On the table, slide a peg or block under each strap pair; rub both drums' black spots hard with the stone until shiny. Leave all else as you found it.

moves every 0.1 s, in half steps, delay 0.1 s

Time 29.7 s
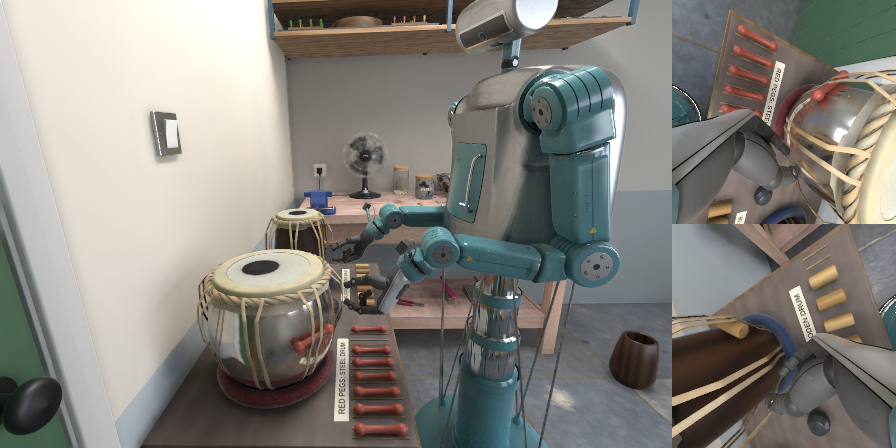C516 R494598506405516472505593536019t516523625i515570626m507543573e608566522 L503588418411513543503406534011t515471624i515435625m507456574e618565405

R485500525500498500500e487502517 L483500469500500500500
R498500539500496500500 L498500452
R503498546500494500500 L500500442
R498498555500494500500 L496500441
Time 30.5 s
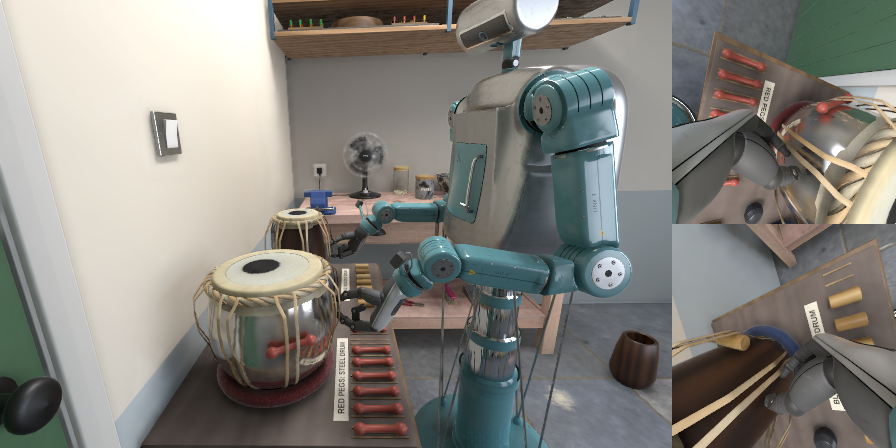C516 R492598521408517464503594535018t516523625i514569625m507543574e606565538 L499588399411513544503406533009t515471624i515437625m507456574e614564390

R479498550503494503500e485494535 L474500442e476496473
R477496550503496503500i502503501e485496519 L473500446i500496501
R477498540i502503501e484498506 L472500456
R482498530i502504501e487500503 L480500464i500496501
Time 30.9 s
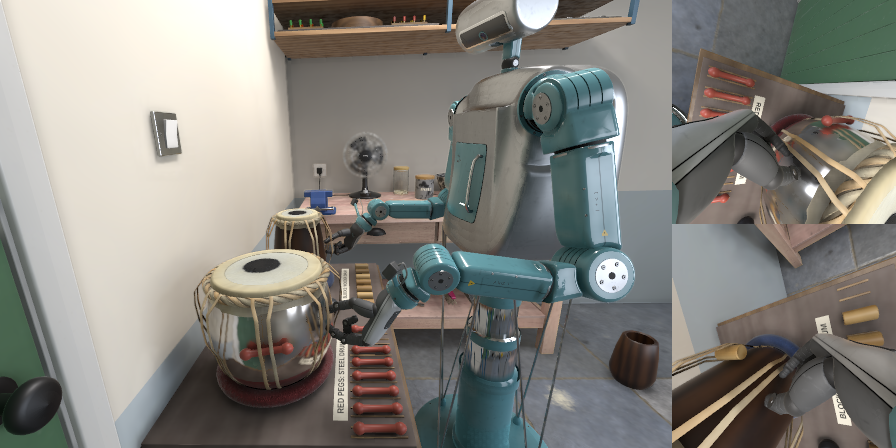C516 R488598528409516461501594535018t516523625i514569625m507543574e603565542 L494588390411513544503406533010t515471624i515437625m507456574e609563385

Re493500502 L487500478
L495500488i500496501
R496498509t499500499 Li500496500
R498498508502500500500t499500499i501503500
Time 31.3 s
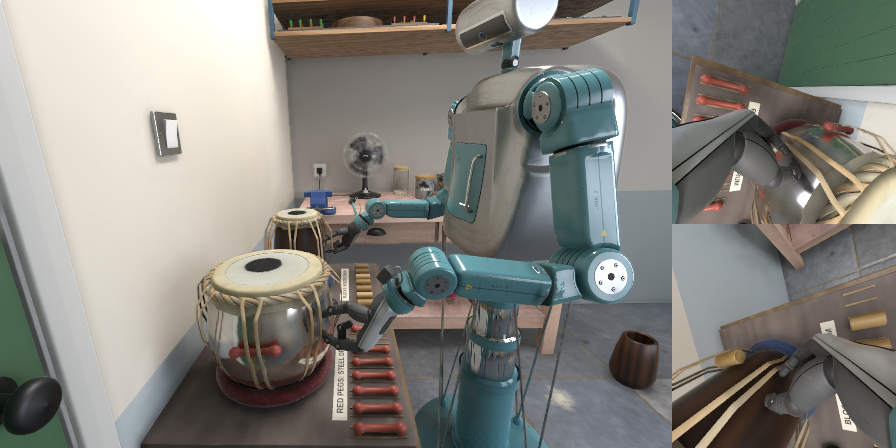C516 R487598530409516461501593536019t516523625i516570626m507543574e602565542 L493588388411513544503406534011t515471624i515434626m507456574e608563383

R499500506
R499500504i500502500
Li500498500
hold
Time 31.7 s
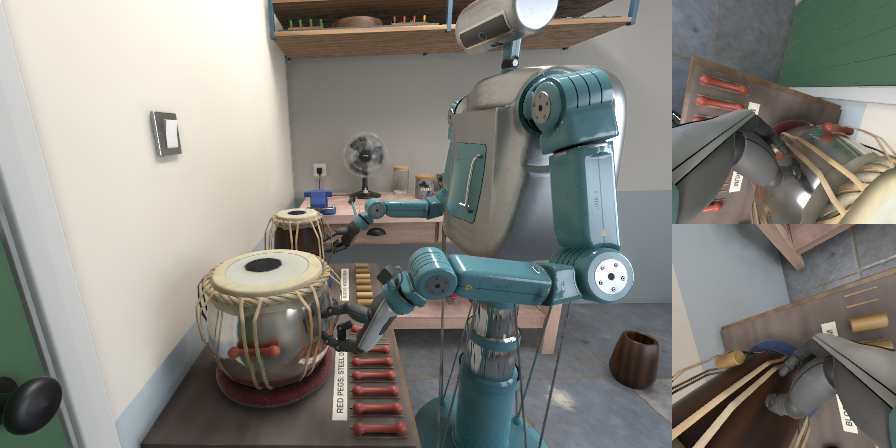C516 R487598530409516461501593536020t515523624i516571625m507543574e602564543 L493588387411513544503406534011t515471624i515433625m507456574e608563383

Li500500501
R508500500i499500500 L508500500
R535500501502498499500 L532500502498500500500i500501500
R555500504507496496500i499499500 L553500510493504496500i500502499
R553498510518492488500e538500495 L559498529484510490500
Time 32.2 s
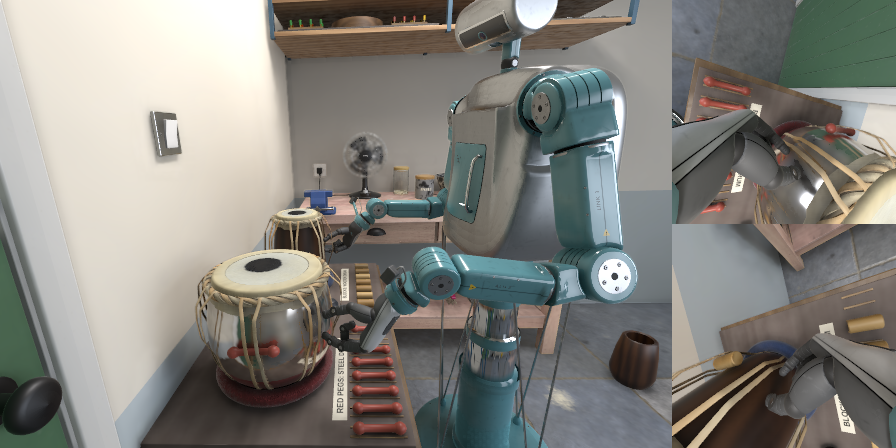C516 R491598530410518461502593538020t515523624i515572625m507543574e608564543 L497588387411514544502406535011t515471624i515434626m507456574e614562384

R540498512527486482500i500499500e519500497 L552500548475514483500
R532500512532484479500i500499500e506496510 L543504557470516482500
R530504514532484479500e500494523 L541506558470518482500
R531504514532484479500e497494526 L538510559470518482500
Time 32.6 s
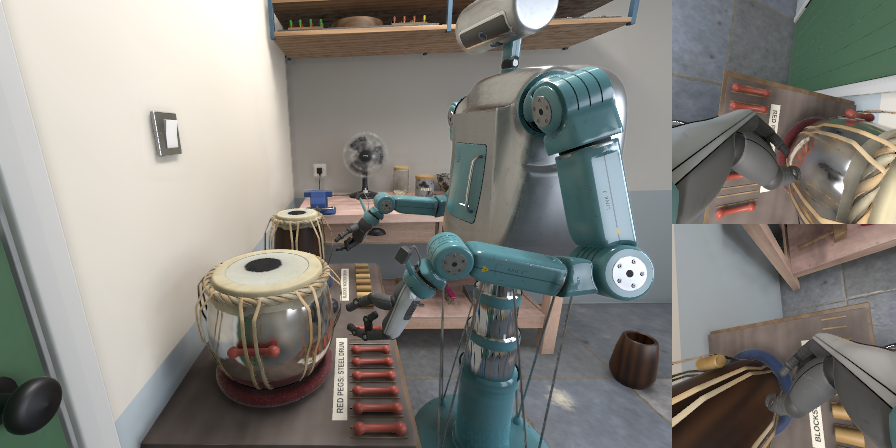C516 R499598532416533458507585553019t515523624i515571625m507543574e610564544 L507589396417529547497413549011t515471624i515435625m507456574e618562386

R530506512532484479500e496494524 L534514560470516480500
R528508511532486479500e493494521 L528516559470516480500
R530512512532486479500 L526520560470518482500
R530514512530484479500 L523524562471518482500e479508519
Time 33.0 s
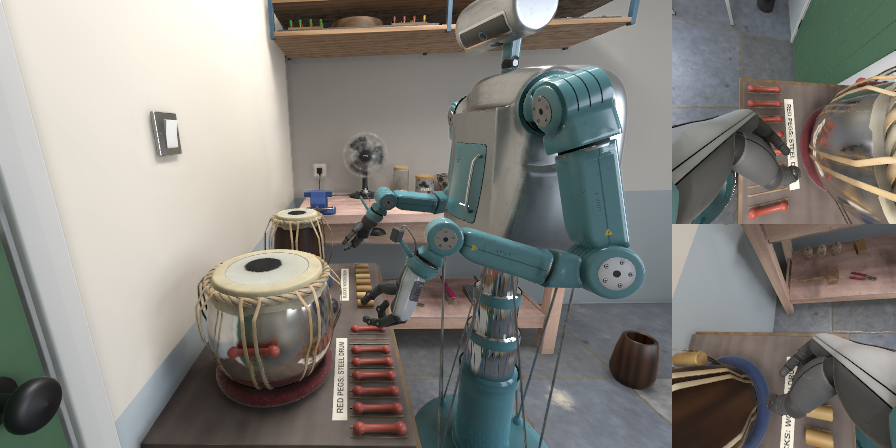C516 R507601536428558460512566574019t515523624i515571625m507543574e609562549 L515593409430553547493429570011t515471624i515435625m507456574e617564391

R530516512530484479500 L521528563472518480500e465506508
R528518511532484479500 L520532561470518480500e457506506
R531520510533484477500 L516538560470516480500e453508515
R531522510533484477500 L513542563470516480500e444506517
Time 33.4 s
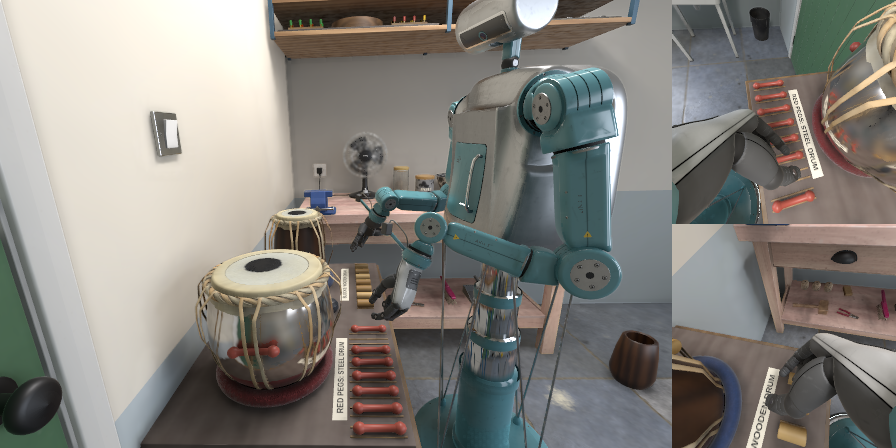C516 R514605538443576468512546588019t515523624i515571625m507543574e608561553 L520600422444572542494446584011t515471624i515435625m507456574e609565393

R529524509530484479500 L509544562470518480500e442504526
R529528509530486479500 L505546561471518482500e448504542
R529528509530486481500 L504546559473516483500e456504553
R523524508525488484500 L502538548477512486500e463500548
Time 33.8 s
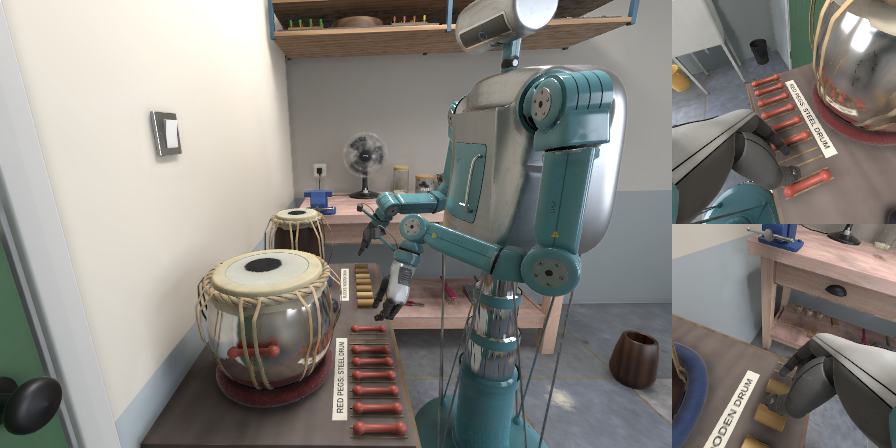C516 R521611541458589482507523597019t515523624i515571625m507543574e606561554 L523610435459586531499466594011t515471624i515435625m507456574e598566401

R516518504518492488500 L499528535484508490500
R508510502 L499516518493506494500
R504504501502498499500 L500504506499502498500
R502500500 L502500500
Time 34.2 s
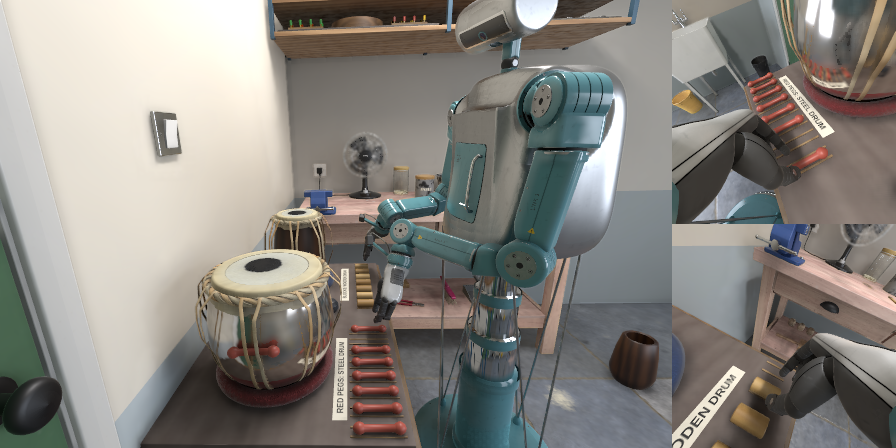C516 R524614542465593489503512599019t515523624i515571625m507543574e605561554 L523615440466591524502476597011t515471624i515435625m507456574e594566406

hold
hold
R502516499 L502516500
R504530499 L503530503
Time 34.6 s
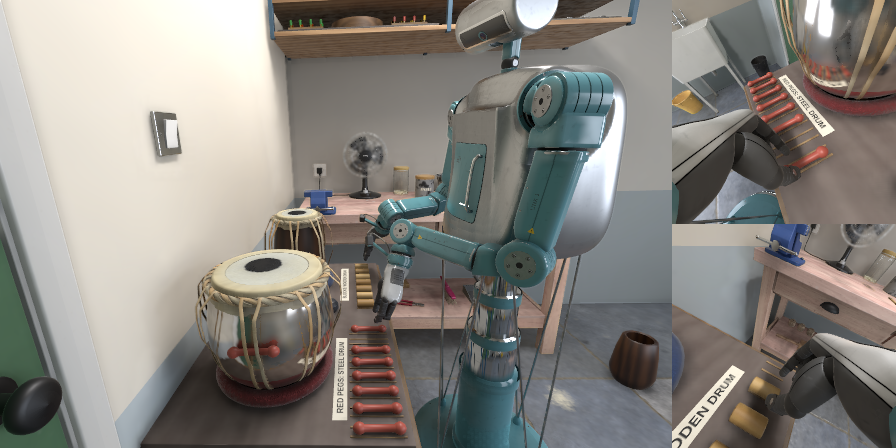C516 R524614542466593490503512599019t515523624i515571625m507543574e605561554 L523615440466591524502475597011t515471624i515435625m507456574e594566406

R504540499 L503538503
R502538500 L502538500
R500532500 L500532498
R500524500 L500522500
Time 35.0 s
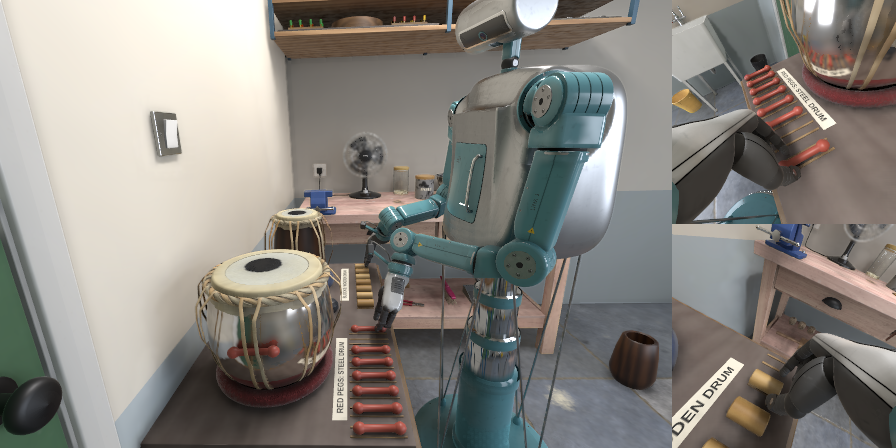C516 R525622542466593490503512599019t515523624i515571625m507543574e606562552 L524623441466591524502476597011t515471624i515435625m507456574e595566407

R500512500 L500512500
hold
R500500500
hold
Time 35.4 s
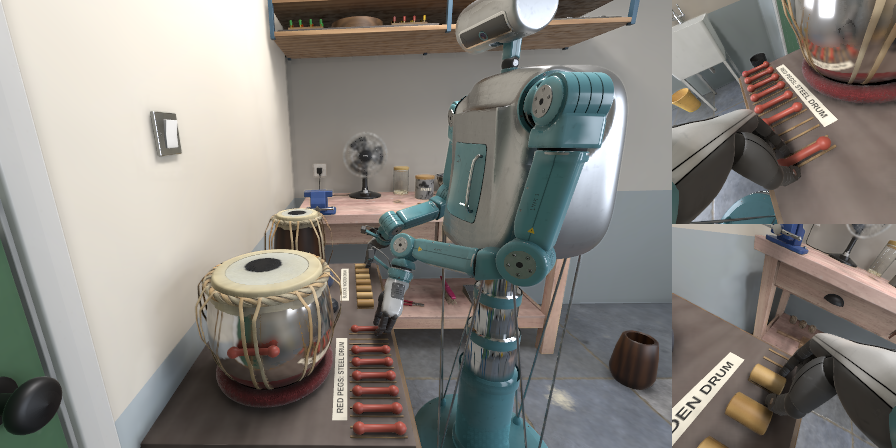C516 R525624542465593489503512599019t515523624i515571625m507543574e606562551 L523625440466591524502476597010t515471624i515436625m507456574e595566407

hold
Rt500503501i500495500 Lt500495500i500503501
hold
Rt500504500i500494500 Lt500495500i500504500
Rt500506500i500494500 Lt500495500i500506500
Ri500494500 Lt500495500
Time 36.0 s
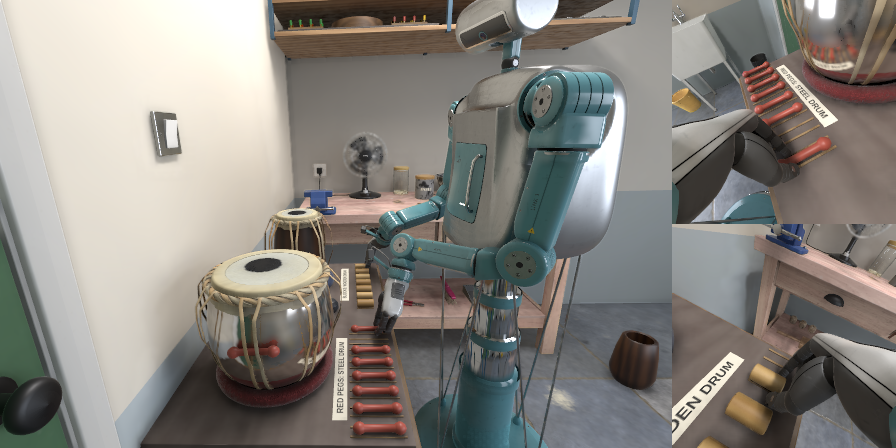C516 R525624542465593489503512599014t515526625i515566626m507543574e606562551 L523625440466591523502476597004t515467624i516439626m507456574e595566407

Rt500502499i500497499 Lt500500499i501506500
Rt501508498i502491497m500500498 Lt500497499i501504499
Rt501514496i502486495m500500497 Lt501490497i502510496m500500498
Rt501516495i502485495m500500497 Lt501484495i502515494m500500497
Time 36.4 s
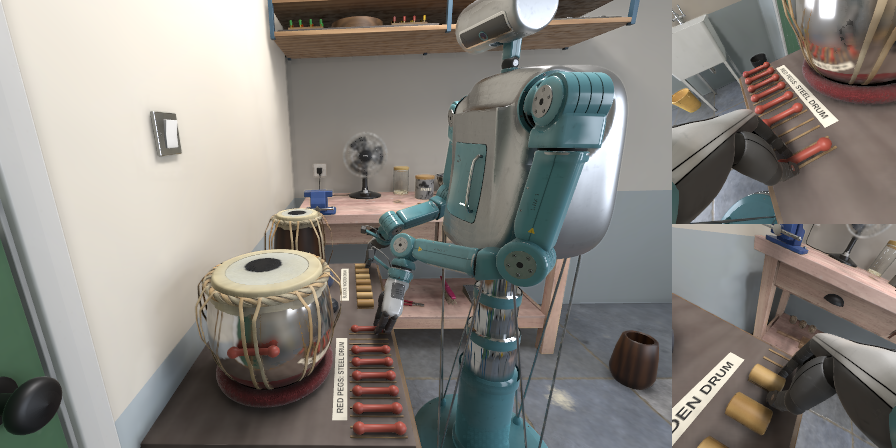C516 R525624542465593489503512599011t515528625i515563625m507543573e606562551 L523625440466591523502476597002t515466624i516442626m507456574e595566407

Rt501517495i502485495m500500497 Lt502483494i503517493m500500497
R498486500m500500497 L501490504m500500497
R498458500498502501500m500500497e501496513 L501464502m500500497
R494438499491506504500m500500497e502494517 L504440491510496502500t501487495m500500497e510502478
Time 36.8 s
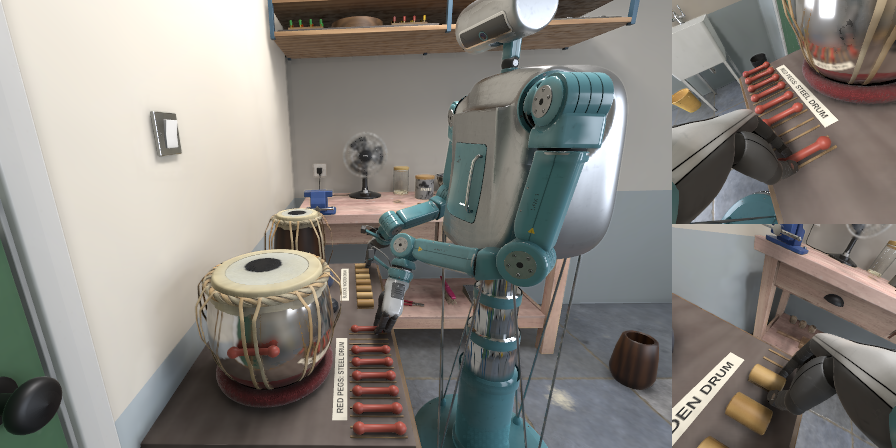C516 R525622542465593489503512599010t515529624i515563625m507544569e606562552 L524623440466591524502476597000t516463624i517441626m507456570e595566407

R489436495479512509500e505494512 L512430470519488507500t501491497i501513495m500500497e531502458
R482440491470516511500m500500497 L518430455526482511500t500492498i500511496m500500497e546500450
R480446491465518514500 L517436451532480512500t501490497i501512496m500500497
R479452493465518514500m500500497 L514442452532480512500t502487496i502513495m500500497
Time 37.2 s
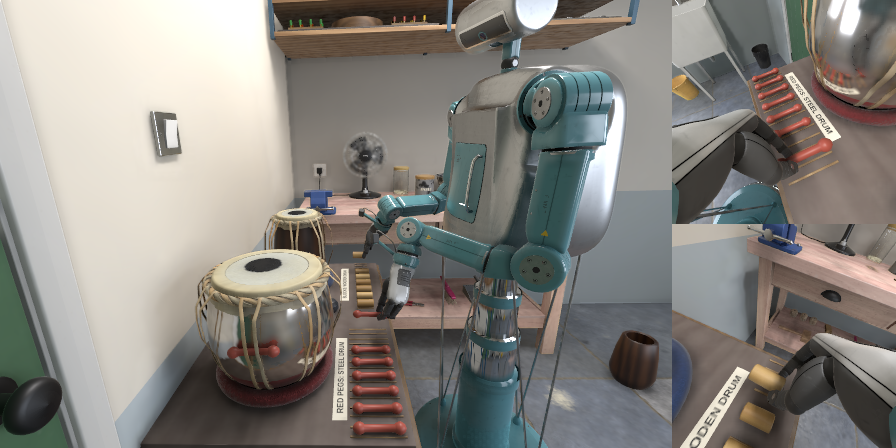C516 R522609540458588478510529595010t515529624i515563625m507544566e607561554 L526609434459585533495462592000t515465624i516442625m507456567e603566398

R480456491467518514500 L510446451532482512500t502485495i502514495m500500497
R478458490467518514500 L507450450532482512500t503483494i503516494
R478460490465518514500t502516495m500501499 L503456449532480512500m500499498
R480464491465518516500 L498460452532480512500e539488467
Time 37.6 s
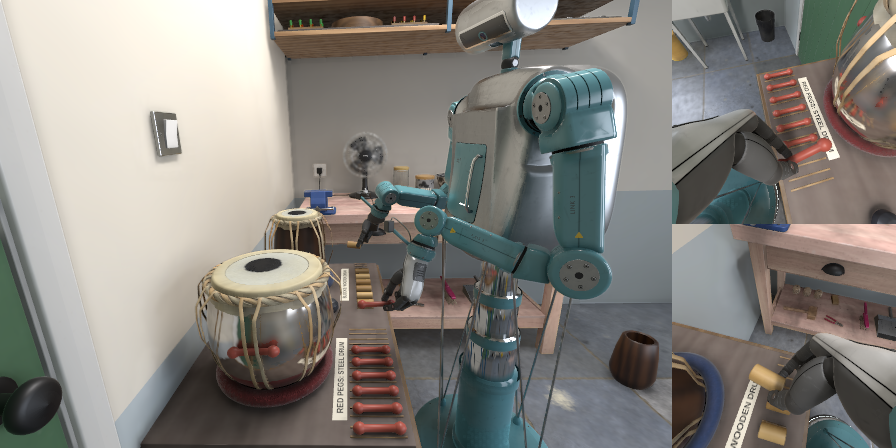C516 R517599538446576464518552583010t515529624i515563625m507544563e608562551 L527597425446571545488440579000t515464624i516443625m507456563e614564390

R480468491467518516500 L496462451532480512500t502484495e535486468
R480472489467518514500 L492466450532480512500t502487496i502514495
R478476488465518514500e502504484 L488470449532480512500t502488497i501512496
R478480488465518514500 L484474450532480512500t502487496i501514495
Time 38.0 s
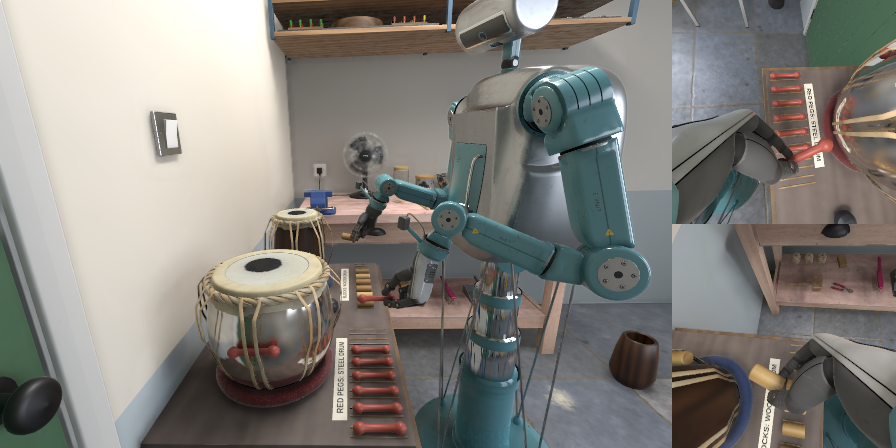C516 R512592535433559456521573565010t515529624i515563625m507545563e609563547 L526589415434555551483422561000t515464624i517443626m507455562e621561385

R480482491467518514500 L479478451531480514500t502485495i501515494
R480484489467518514500 L477482451531480514500t502484494i502516494
R478488488467518514500e508506477 L473486452532480512500i503516494
R478492488465518516500e509500496 L469490451532480512500
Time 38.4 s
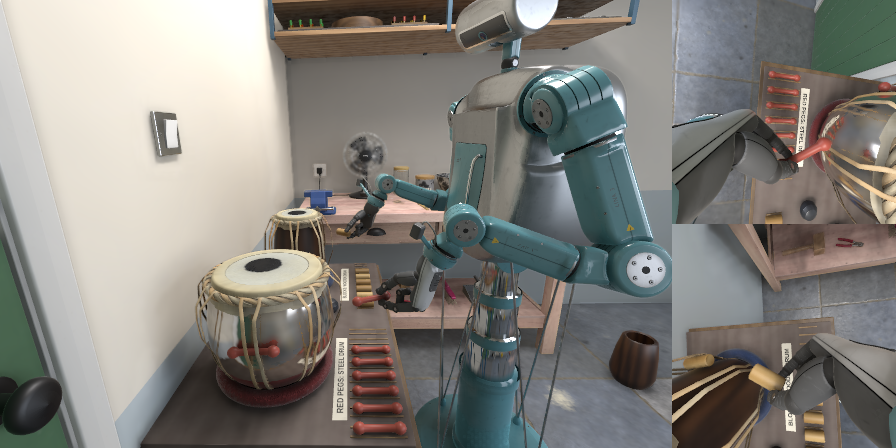C516 R507588533422541453520588543010t515529624i515563625m507545563e610564542 L521584404422536552484409539000t515464624i516443626m507455562e624560383

R478496488465518516500e511500497 L465494452532480512500
R473498485470516513500e501504482 L458498462528482511500
R461500474474514512500e482508466 L445500480524486510500
R453500467482510508500e469508467 L442500500517490506500
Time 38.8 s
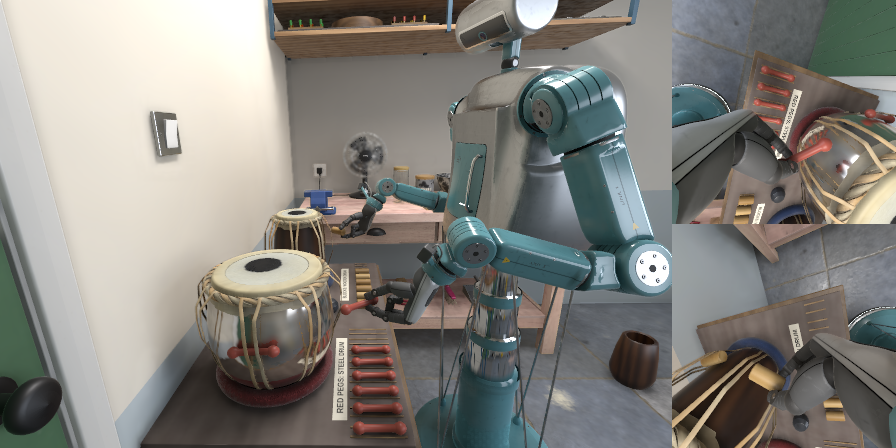C516 R502586531414523455515597521010t515529624i515563625m507545563e611565541 L514582396414520547488402519000t515464624i516442626m507455562e623560383

R453500467 L450500518
R465500477 L467500523t502489497i501512496
R485500488500500500500 L484500513t502493498i501508497
L497500503m500500501
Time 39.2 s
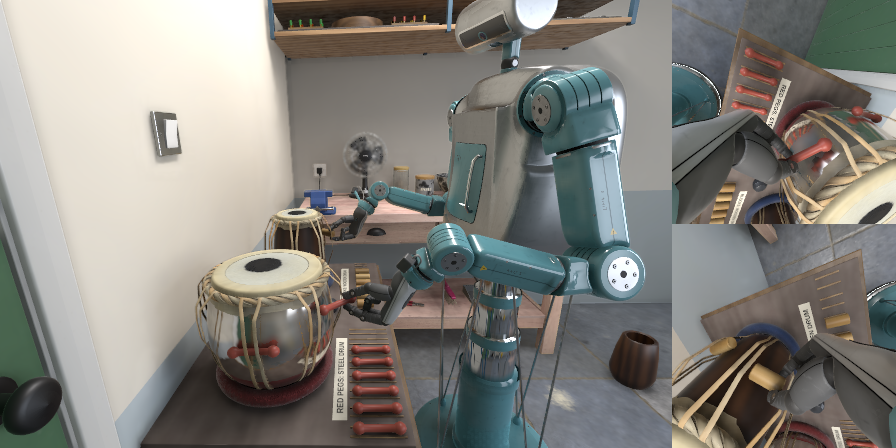C516 R493586525411517457512598513010t515529624i515563625m507545563e604566535 L504582398412514545490401511000t515464624i516442626m507455562e614563386

hold
Li501508498
hold
hold
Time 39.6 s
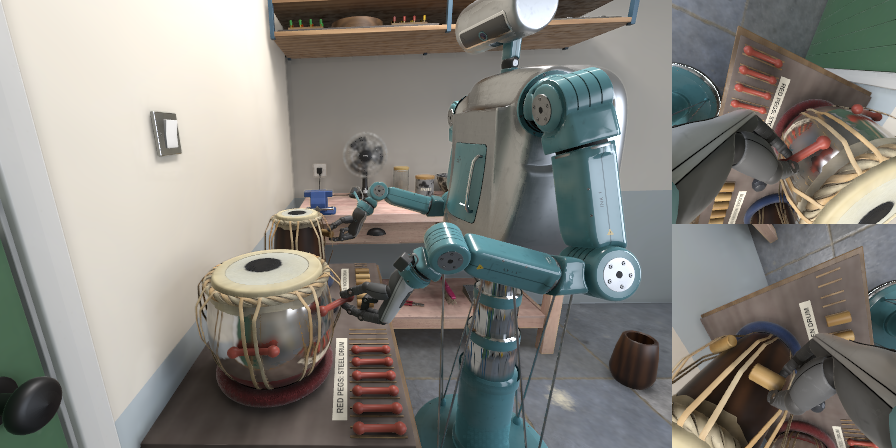C516 R493586524411517457512598513010t515529624i515563625m507545563e603566535 L503582398412514545490401511001t516464625i516442626m507455563e614563387

hold
R498500500501500502500 L498500500497498505500
R496502501501502502500 L495498497493498511500
R490502506501502502500 L486498488
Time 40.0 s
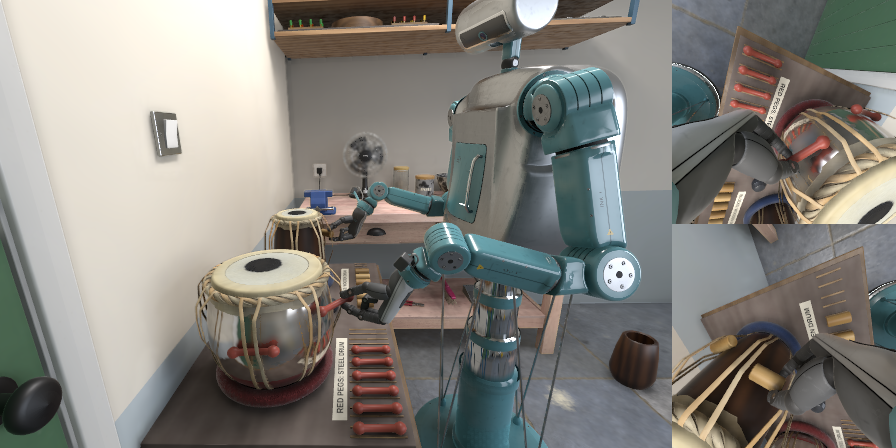C516 R493586524411516457512598513010t515529624i515563625m507545563e603566535 L503582398411513544491401512001t516464625i516442626m507455563e614563387

R484500514 L477500478497500503500
R478500521 L465500468e466496473
R478500523 L460502463
R478502521 L462502463
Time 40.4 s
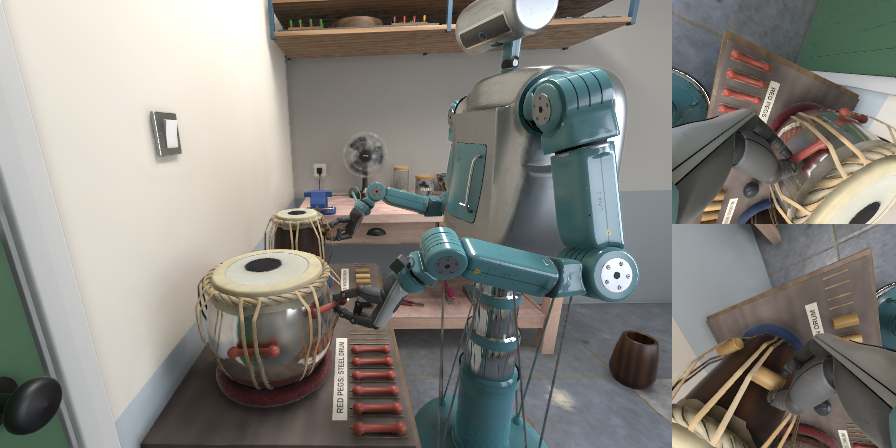C516 R490586527410516458511598514010t515529624i515563625m507545563e601566536 L498581394411511544495401514001t516464625i516442626m507455563e611563385

R480508520 L469506467
R488520515 L481520479t500493498
R498534510 L491534487
R503542505e508498518 L500540494
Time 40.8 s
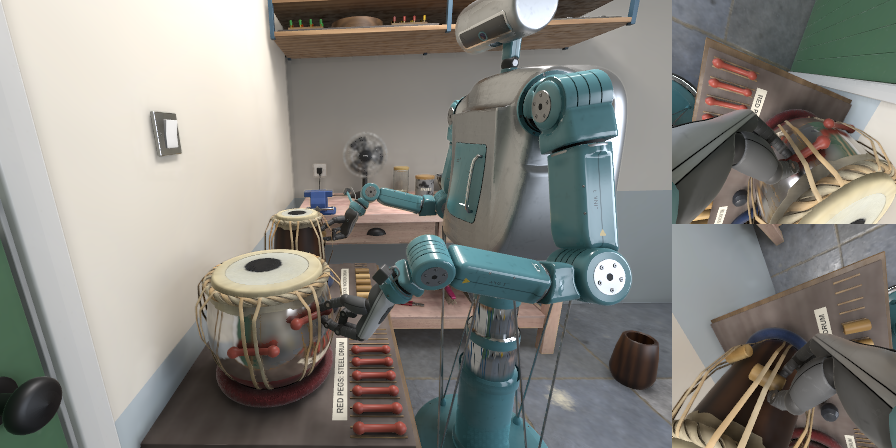C516 R486589531410515458511599514010t515529624i515563625m507545563e597565538 L492584387411511544495401514001t516464625i516442626m507455563e605562381

R503540503e507496529 L503540497
R503532503e505496522 L502534500
R503522503 L500522500
L500510500
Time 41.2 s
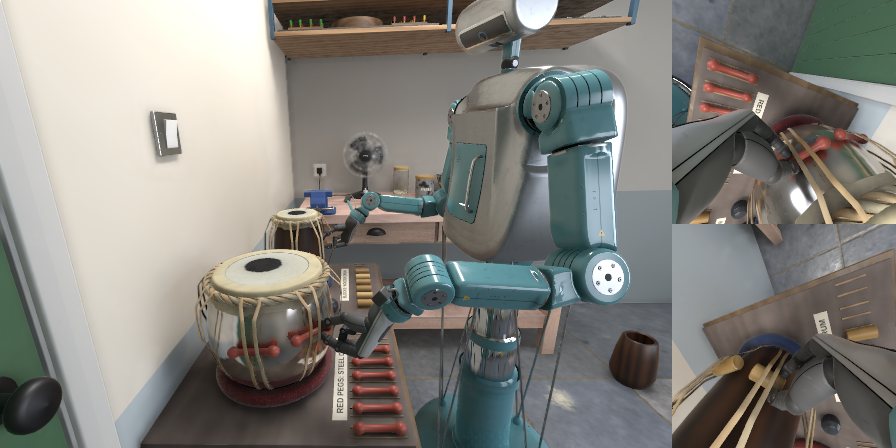C516 R486596532410515458511599513010t515529624i515563625m507545563e599565542 L492592387411511544495401514001t516465625i516442626m507455563e605563382

R500502500
hold
hold
hold
Rt502512497i502488497 Lt500494498i501506498
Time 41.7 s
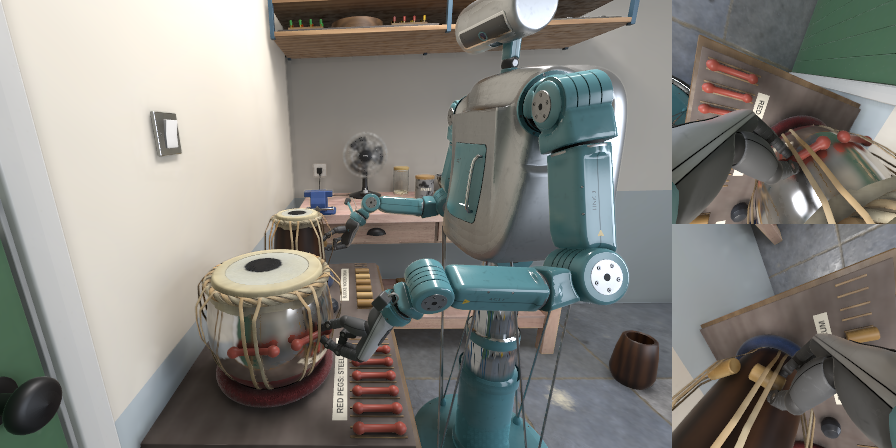C516 R486597532410516458511598514010t515529624i515563625m507545563e599565542 L492592387411511544495401514001t516465625i516442626m507455563e605563382

R500500500t501504499i501496499 Lt500498499i500502499
Rt500499500i500501500 L498502500t500501500i500499500
Lt500501500i500499500
Rt500498500i500501500 Lt500502500i500498500
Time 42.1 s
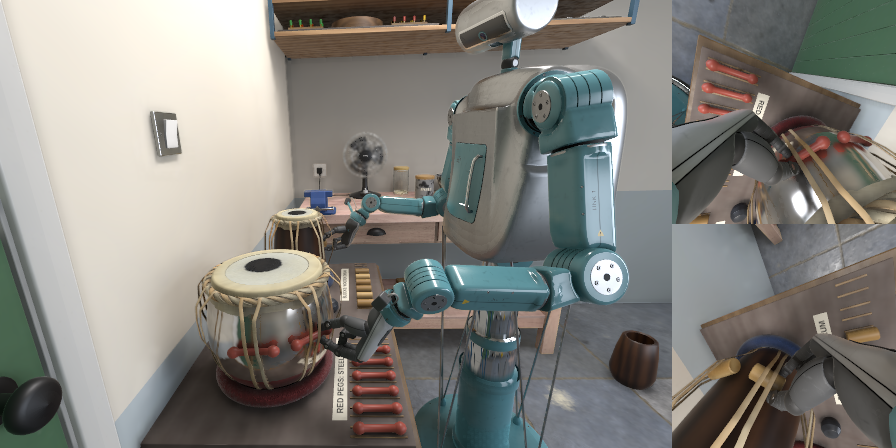C516 R486597532410516458511598514013t516527624i515565626m507545563e599565542 L492593387411511544495401514003t516466625i516441626m507455563e605563382

Rt500498500i500502500 Lt500502500i500497500
Rt500496500i500504500 Lt500505500i499493500m500501502
Li499493500m500500502
Rt500498500i500503500m500499505 Li499494500m500501504
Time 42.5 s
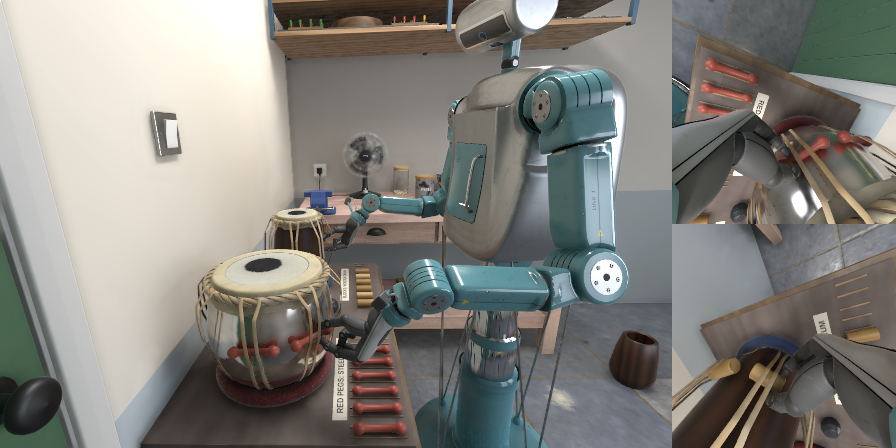C516 R486597532410516458511598514018t515524624i515568626m507545563e599565542 L492593387411511544495401514010t516470625i515436626m507455565e605563382

Rm500499506 Li499496499m500503505
R504500501m499500506 L504500499m499502505
R520500501502500500500m499500506 L523498500498500500500i500501500m499500503
R542500496506502501500m500500502 L542494507496500501500t499500500i500503501m500500502
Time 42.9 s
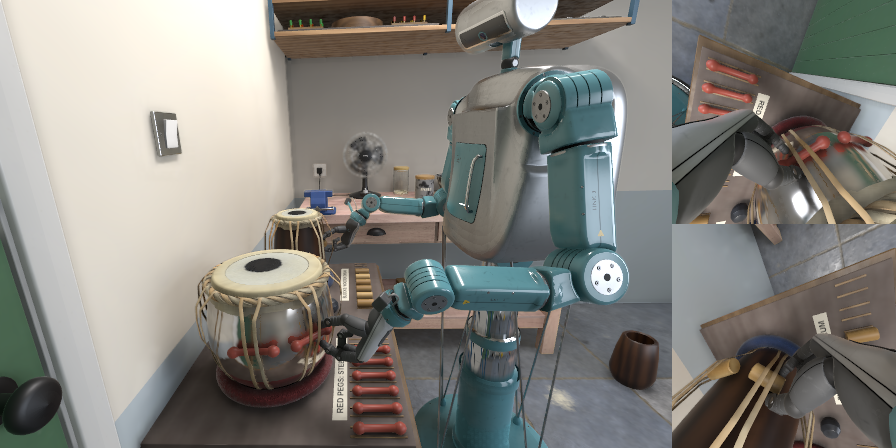C516 R488597532410516458511598514019t515523624i515570626m506544570e600565542 L493593387411511544495401515012t516471625i515432625m506457570e607563382

R556502467517508506500m500500502 L556490539488502505500m500500502
R559504432527512509500m500500502 L557486576480504507500i500502500m500500502e568504548
R542502410531512510500e557504399 L546482601477504511500m500500502e559502552
R520500406528512511500m500500502e531498419 L530480607477502511500m500499502e542504560
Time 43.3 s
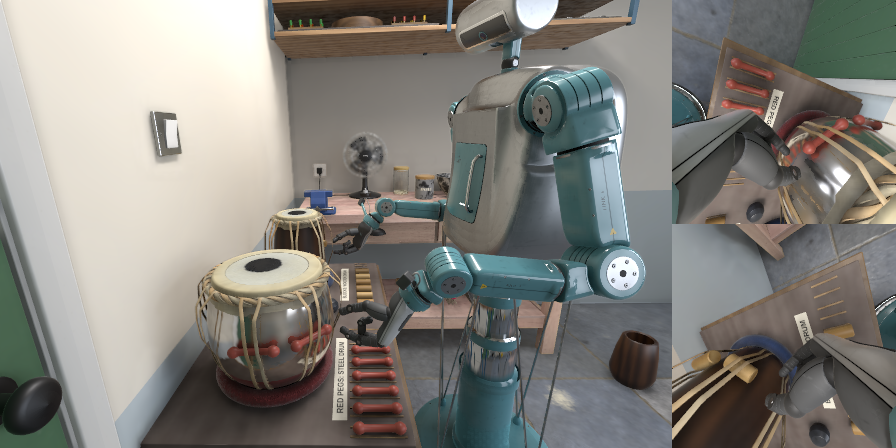C516 R498598523408517466508596527019t515523624i515570626m506543573e611566533 L503590397411513544498403525010t515471625i515435626m506458572e616563387

R494498418516508508500e500500452 L512486600484502506500
R478500441e476502481 L493492585493502504500
R464500470502500500500e460504504 L472498553
R460500494e458504512 L464500518500500500500m500500501
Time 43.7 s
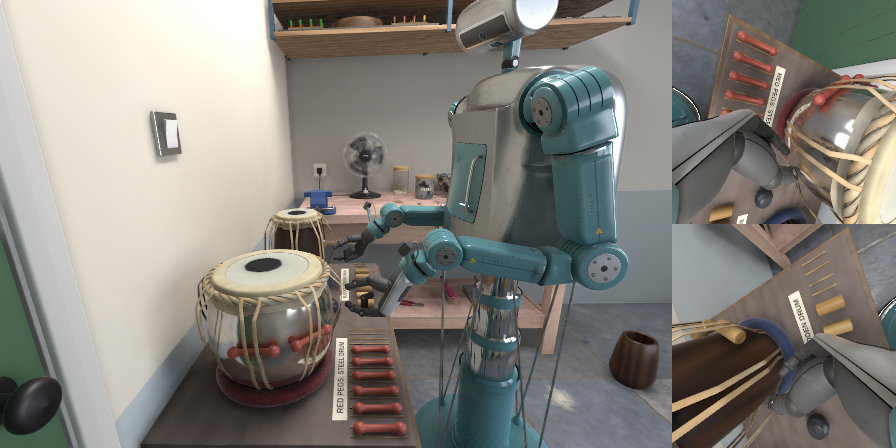C516 R496598508405516472505593536019t515523624i515570626m506543574e612566521 L505588416411513544503406534011t515471625i515435626m506457574e621564400

R473500516500498500500e474502514 L473500483
R492500531500496500500e492500523 L491500461
R502500542500494500500 L501500449
R500500548500494500500 L497500437
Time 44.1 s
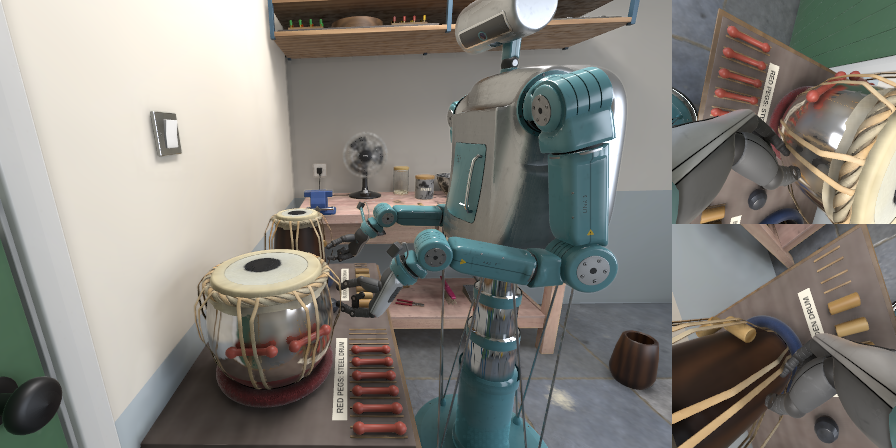C516 R492598512406516469504593535018t515523624i514570625m506543574e607566526 L501588412411513544503406533010t515472625i515437625m507457574e616565398

R494498554502494500500i501501500 L492502434
R490498555504494501500 L487500437
R488498557504494501500 L485500436
R484498556504494501500i501502500 L481500437i500497500
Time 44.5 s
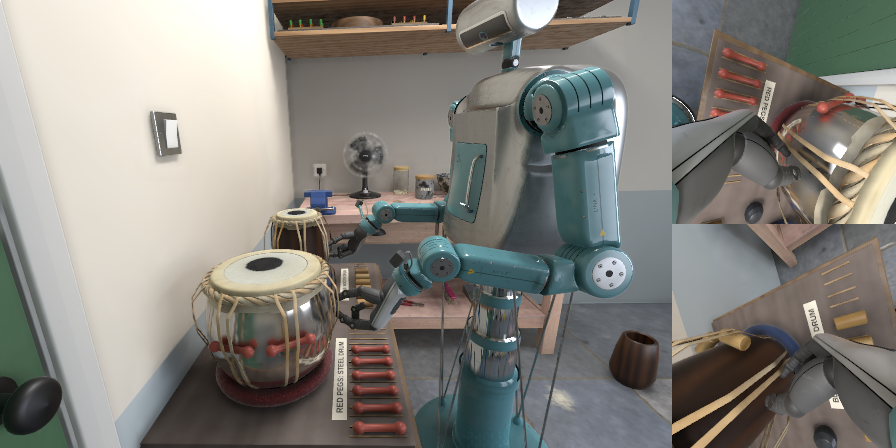C516 R492598520408516465503594535018t515523624i514569625m506543574e606566535 L499588400411513544503406533010t515471625i515437625m507457574e615564390

R481498551502494500500 L476498440i500497500
R479498548504494501500i502503500 L472498441
R478498544i502503501e484496523 L472500447i499494501
R481500534e486500505 L474500458
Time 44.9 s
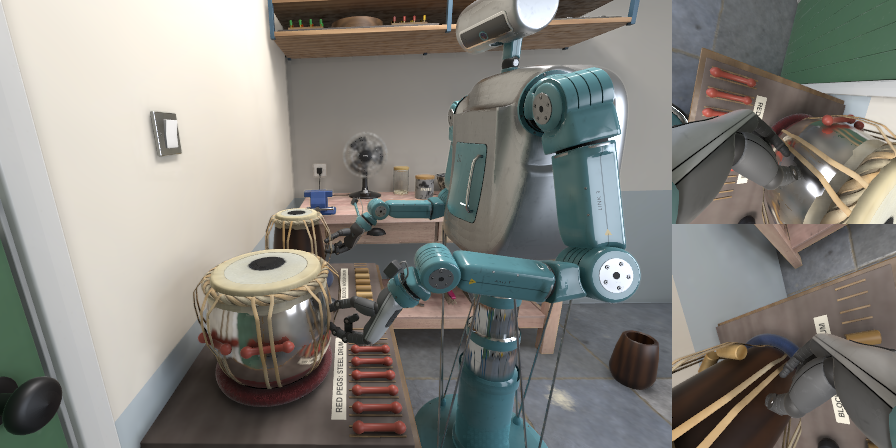C516 R489598527410516461501593535018t515523624i515569625m506543574e604565542 L495588392411513544503406533009t515471625i515438624m507457575e611563384

R485498525i502504501 L483500471i499493502
hold
Li500495501
hold
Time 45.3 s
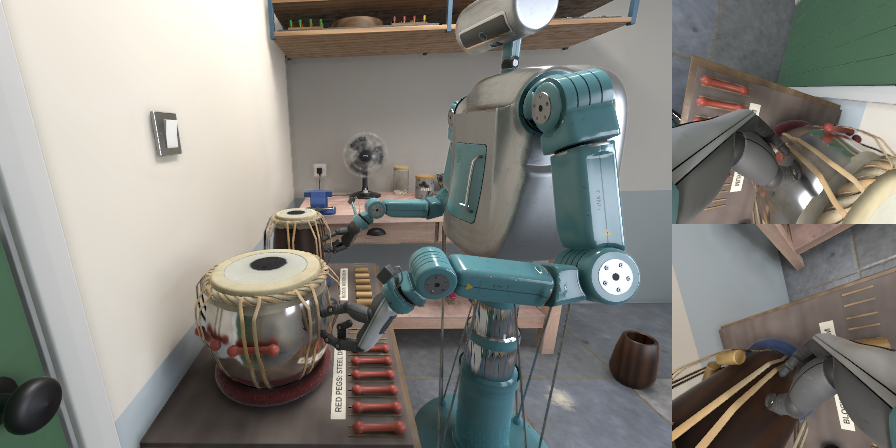C516 R487598530409516461501593536019t515523624i516571625m506543574e602565543 L493588387411513544503406534011t515471625i515434626m507457575e608562381

R499500506
hold
Ri500502500 Li500499500
hold
R501500502500500500500i499501500 Li500501500
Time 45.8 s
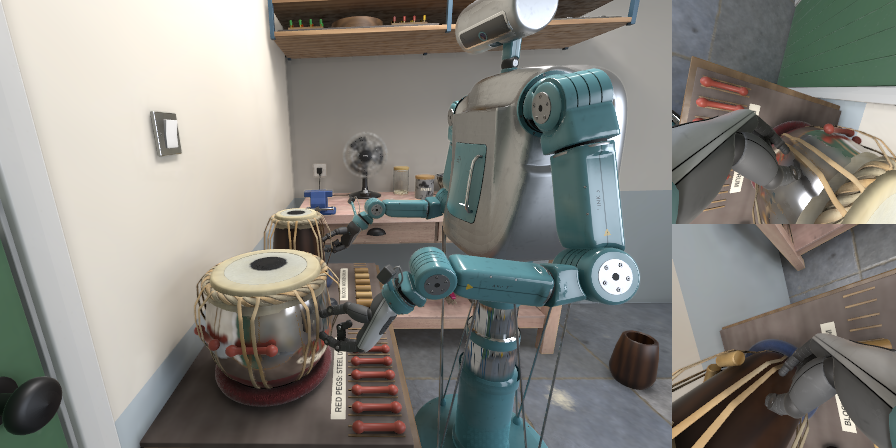C516 R487598531409516461501593537020t515523624i516572625m506543574e602565543 L493588387411513543503406534012t515471625i515432626m507457575e608562381

hold
Li500502500
R519500499 L518500501498500500500
R548500500502498499500i500499500 L545500501495502497500i500502500
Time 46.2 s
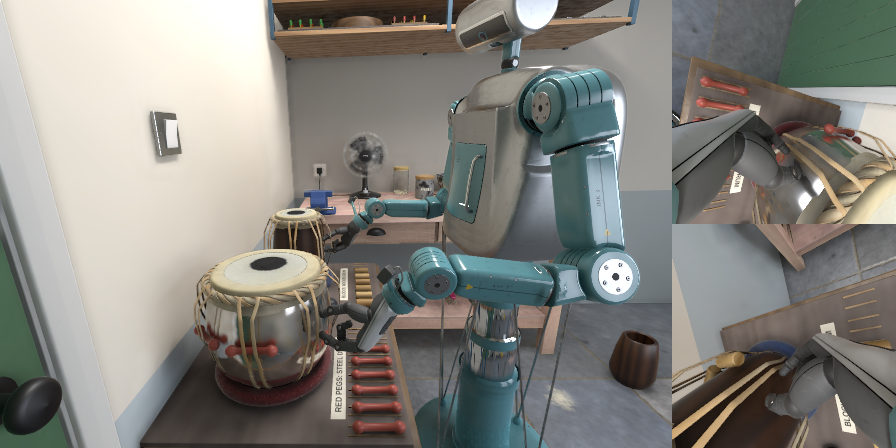C516 R487598531409516461501593537020t515523624i515572625m506543574e602565543 L493588387411513543503406534011t515471625i515434626m507457575e608562381

R558500500512494493500e547500495 L556500508485506492500
R547498502524488486500e527500490 L545498520476510488500
R533498500530486481500i500499500 L532502529469512484500
R529502501533484477500 L527504532468514481500
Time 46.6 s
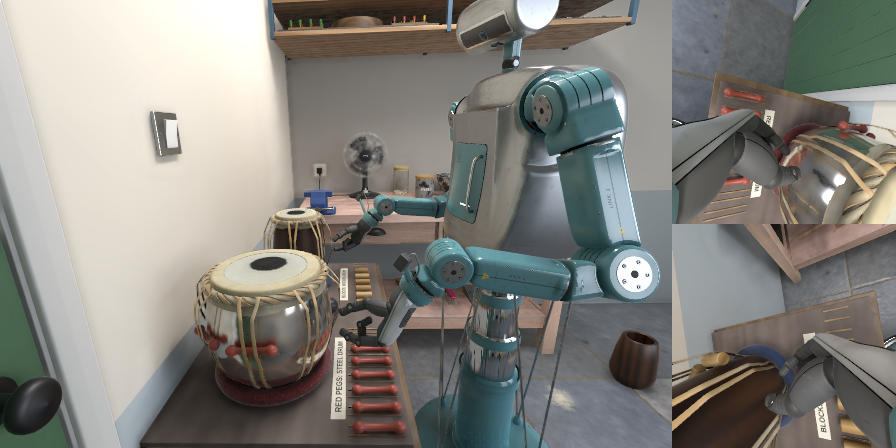C516 R498598531414530458506587550019t515523624i515571625m506543574e610564542 L504588391415527545498412548011t515471625i515435626m507457575e616561381

R531504502533484477500 L529506532468514481500
R531504500532484479500 L527508532468514481500
R529508499532484479500 L525512533468514481500
R529510499530484479500 L523514533468514481500
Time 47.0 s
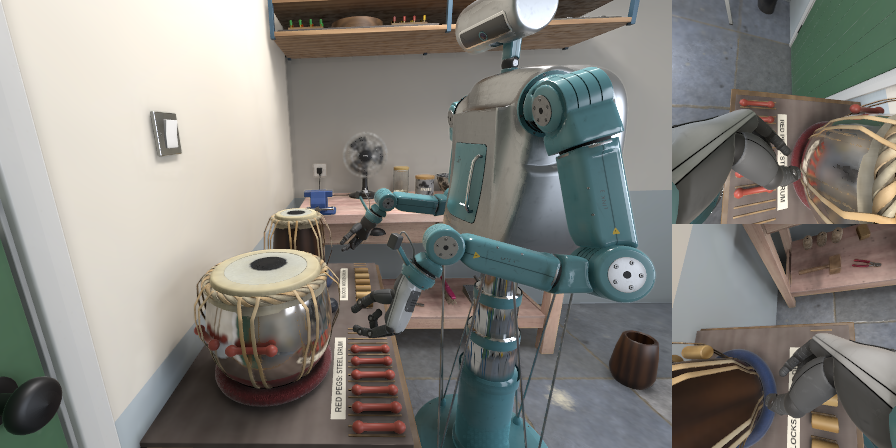C516 R504600531424550458511573567019t515523624i516571625m506543574e609564544 L509591396423546545493425566010t515471625i515435626m507457575e615562382

R529512499530486479500 L523518533468512481500
R529514499532486479500e488498514 L520520534468512481500
R529516499532484479500 L520526536468514481500
R529520499532484479500 L518528536468514481500
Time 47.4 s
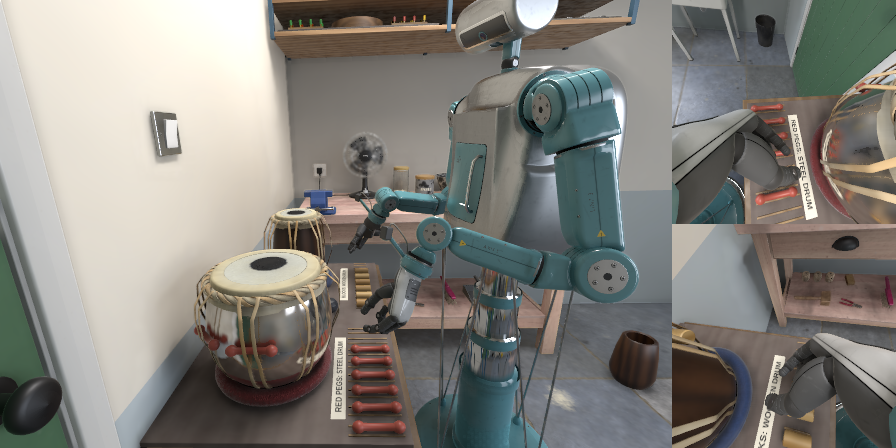C516 R512603531439572466512551585019t515523624i516571625m506543574e607563547 L515596404436568537492446584010t515471625i515435626m507457575e611564386

R530524497532484479500 L518532536468512481500e473506518
R530524497532484479500 L515534537468514481500
R530526497530484479500 L515538537468514481500
R528528497530486479500 L515540537468512481500
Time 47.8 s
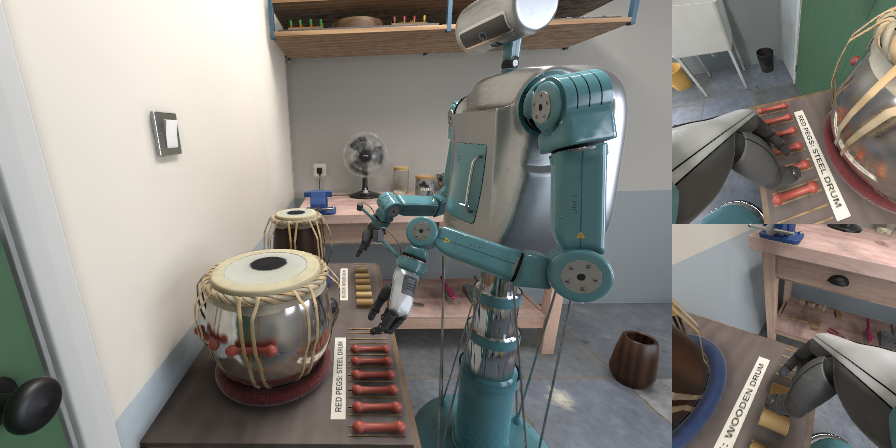C516 R518608531452585476509531595019t515523624i516571625m506543574e605563547 L518603410448581526494466594010t515471625i515435626m507457575e607565389

R525526498527488482500 L513542538468512481500
R519522499520490485500 L511544536470512482500
R511514499513494491500 L509538531473512483500
R504506499 L506532526479510486500
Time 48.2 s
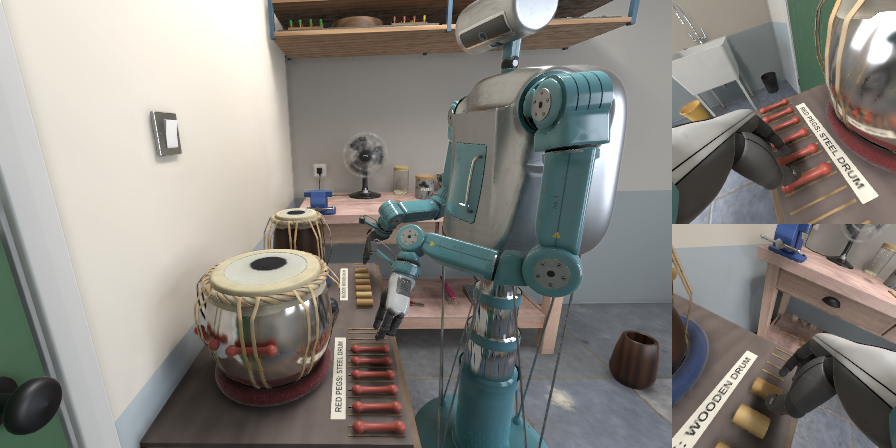C516 R523614531465593489504514599019t515523624i516571625m506543574e604564546 L521612417461591510499489599010t515471625i515435626m507457575e601566396

L504520516487506493500
hold
hold
hold
hold
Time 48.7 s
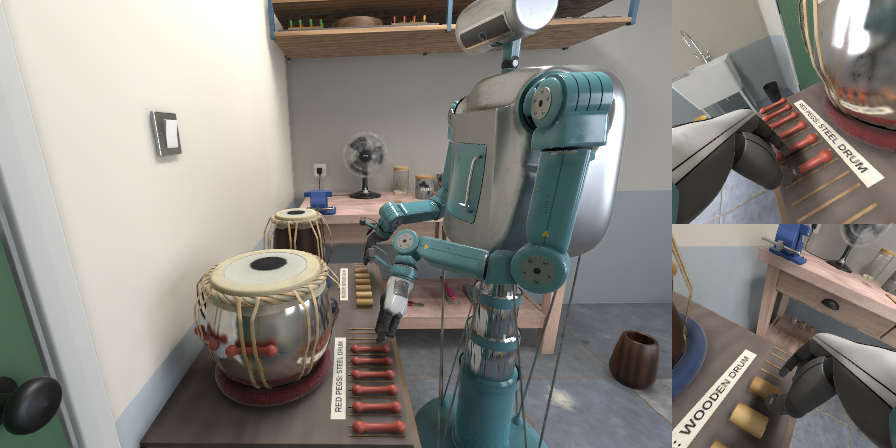C516 R523614531465593490503512599019t515523624i516571625m506543574e603564546 L522615419465594504503496600010t515471625i515435626m507457575e598566400

R502514499 L501516502500498500500
R504530499 L503530503e495500503
R504540499 L501538502
R502540500e496500499 L500538500
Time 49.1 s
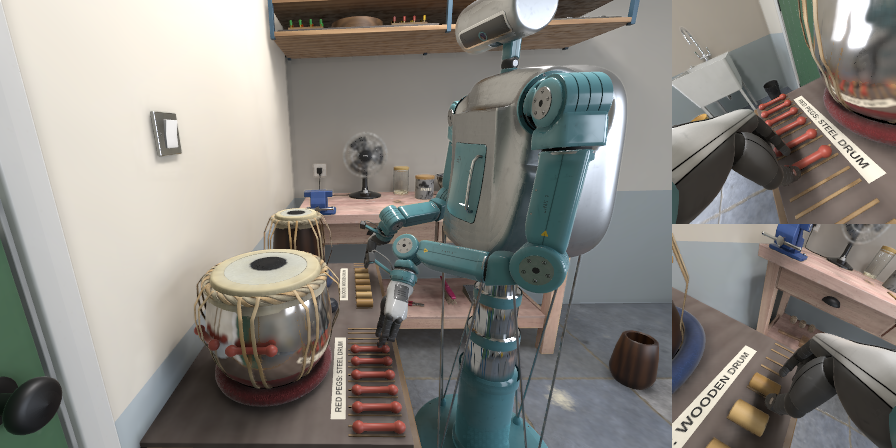C516 R524618531465593489503513599019t515523624i516571625m506543574e604564545 L523619420466594504502497600010t515471625i515435626m507457575e598566401

R500532500 L500532500
R500522502 L500522500
R500512500 L500512500
hold
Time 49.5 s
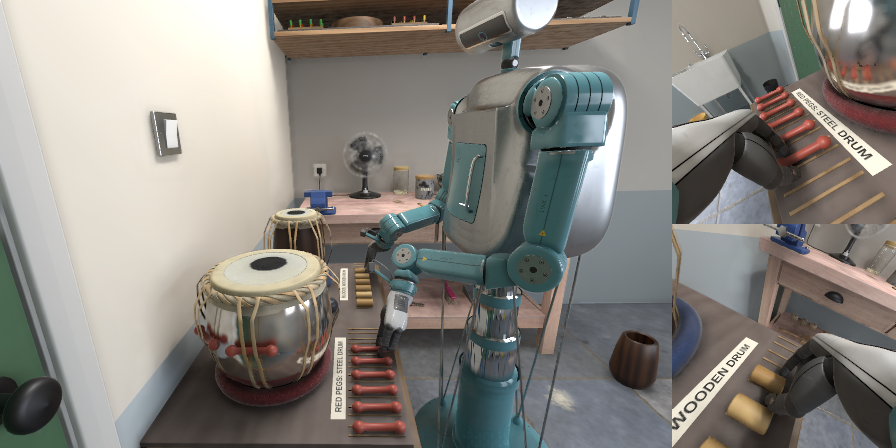C516 R524624531465593490503512599019t515523624i516571625m506543574e603564545 L523625420465594504502497600010t515471625i515435626m507457575e597566402

L500502500500500498500
hold
Li499500499
Rt500504500i500495500 Lt500494500i500507500
